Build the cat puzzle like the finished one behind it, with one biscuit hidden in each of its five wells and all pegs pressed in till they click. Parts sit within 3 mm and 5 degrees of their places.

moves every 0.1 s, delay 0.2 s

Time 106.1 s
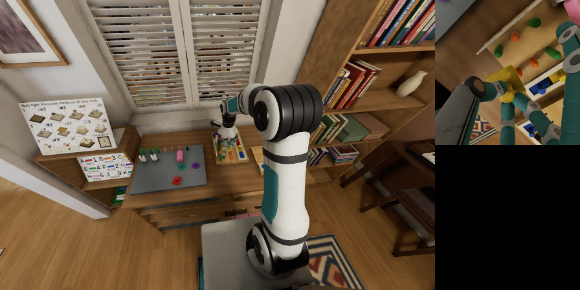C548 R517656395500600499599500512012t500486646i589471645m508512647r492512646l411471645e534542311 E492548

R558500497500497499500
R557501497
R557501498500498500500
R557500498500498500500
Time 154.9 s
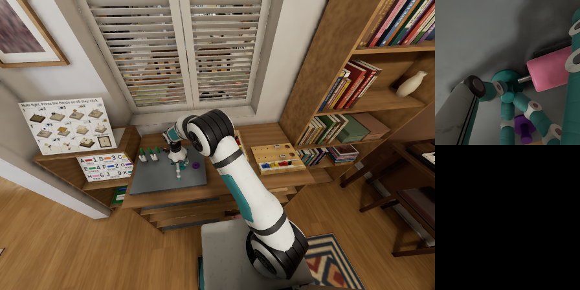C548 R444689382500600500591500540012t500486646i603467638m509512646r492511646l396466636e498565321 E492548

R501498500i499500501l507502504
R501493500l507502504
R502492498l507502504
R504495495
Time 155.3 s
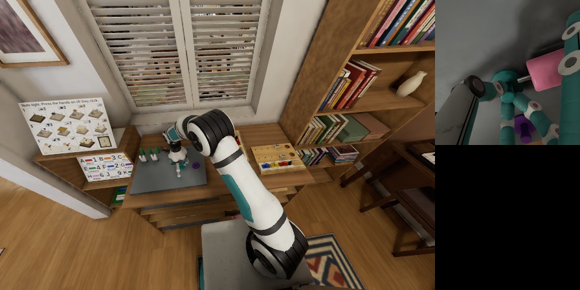C548 R444689382500600500591500540012t500486646i599468640m509512646r492511646l402468641e498565321 E492548

R505498493l504501502
R505500493
R505499494
R504495496
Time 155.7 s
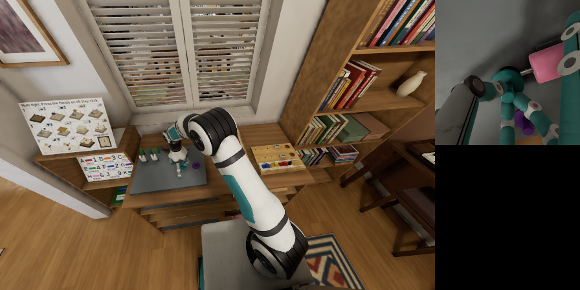C548 R445686380500600500591500540012t500486646i599468641m509512646r492511646l409470645e499563320 E492548

R503492497
R503492497
R503489497
R502483498
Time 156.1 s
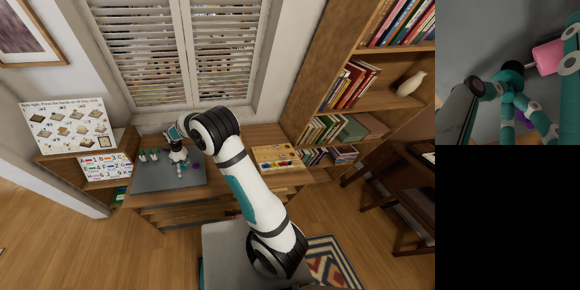C548 R446684379500600500591500540012t500486646i599468641m509512646r492511646l410471645e501561318 E492548

R505471500
R512459501
R522453503
R533456504
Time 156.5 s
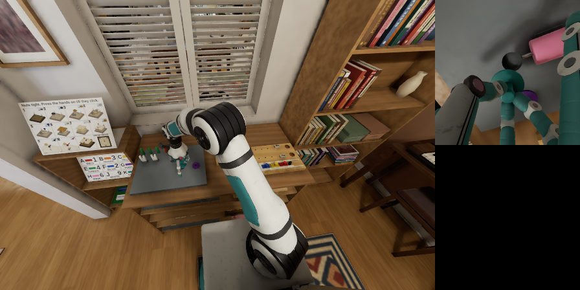C548 R448674378500600500591500541012t500486646i599468641m509512646r492511646l410471645e503556315 E492548

R543465505
R550475506
R553484508
R555491508
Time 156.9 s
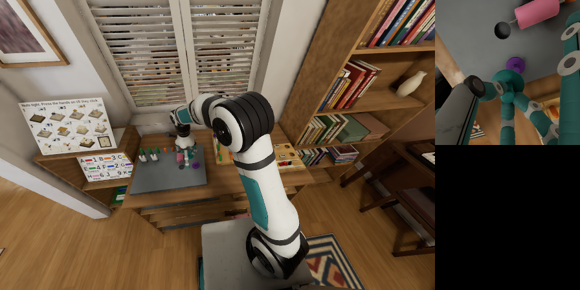C548 R463657381499600501591500540012t500486646i599468641m509512646r492511646l410471645e514546309 E492548

R557496508
R557500508
R557504507
R557507507
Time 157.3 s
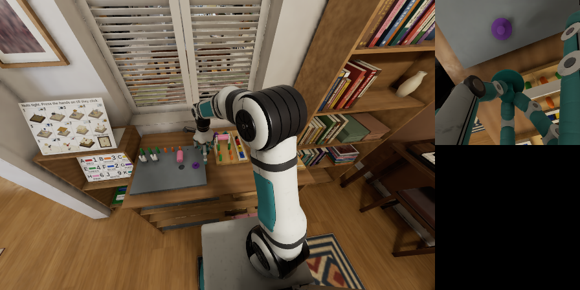C548 R483653384499600500591501540012t500486646i599468641m509512646r492511646l410471645e525541306 E492548

R556508508
R556509508
R556511507
R556511508
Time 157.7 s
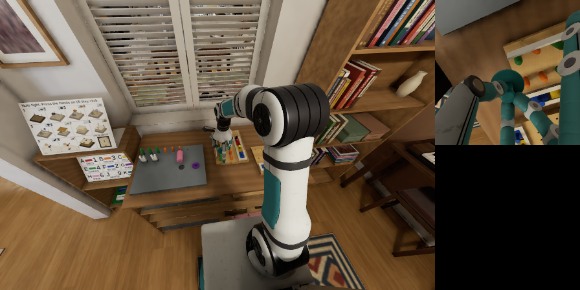C548 R510656389499600500591501540012t500486646i599468641m509512646r492511646l410471645e533540306 E492548

R556511508
R556511507
R556511507501500500500
R556511508
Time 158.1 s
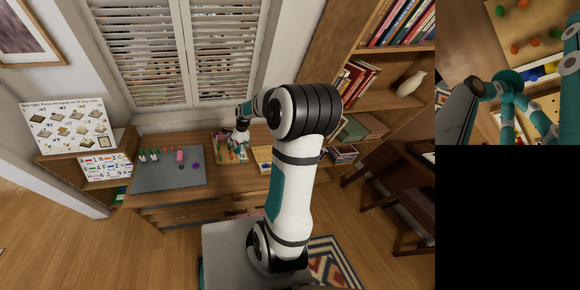C548 R534661393499600500591501540012t500486646i599468641m509512646r492511646l410471645e540540309 E492548

R556511508
R556511508
R556511508
R556511507
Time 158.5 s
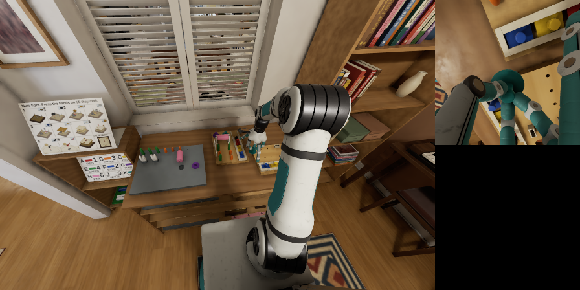C548 R558665397499600501591501540012t500486646i599468641m509512646r492511646l410471645e548543314 E492548

R555511507
R555510507
R555511508
R555511508
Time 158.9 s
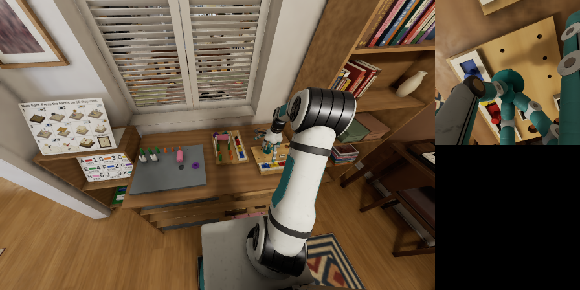C548 R579669400499600501591501540012t500486646i599468641m509512646r492511646l410471645e558548320 E492548

R555511507
R555511507
R555511508501500500500
R554511507
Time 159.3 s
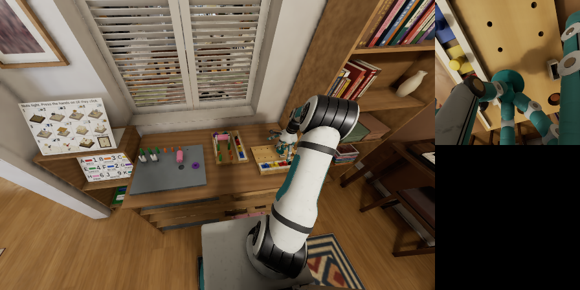C548 R606674404499600501591501541012t500486646i599468641m509512646r492511646l410471645e569556326 E492548

R545511506
R529513504
R514511501
R505505500
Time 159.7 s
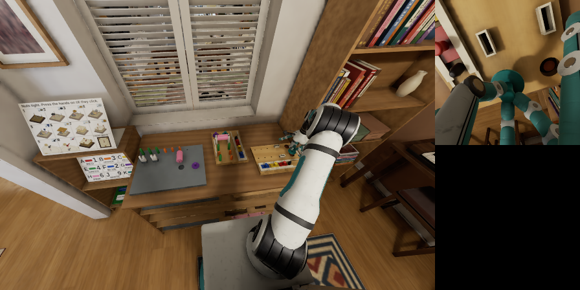C548 R626679408498600501591501540012t500486646i599468641m509512646r492511646l410471645e580567330 E492548

hold
hold
hold
hold
R498500499
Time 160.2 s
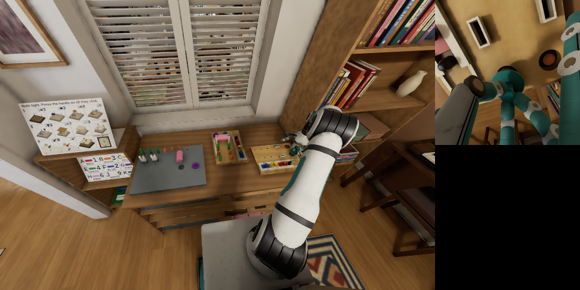C548 R629681408498600501591501540012t500486646i599468641m509512646r492511646l410471645e583571332 E492548

R497500499
hold
hold
hold
R499508499
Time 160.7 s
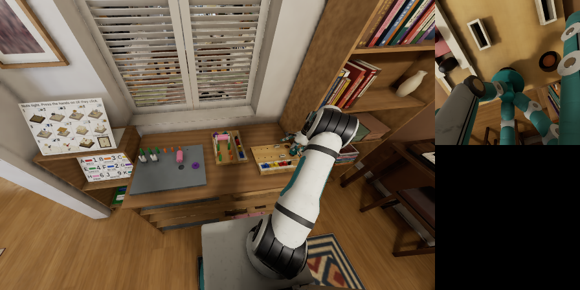C548 R628681408499600501591501540012t500486646i599468641m509512646r492511646l410471645e582570331 E492548

R498514499499500500500
R498516500
R499514500500500499500
hold
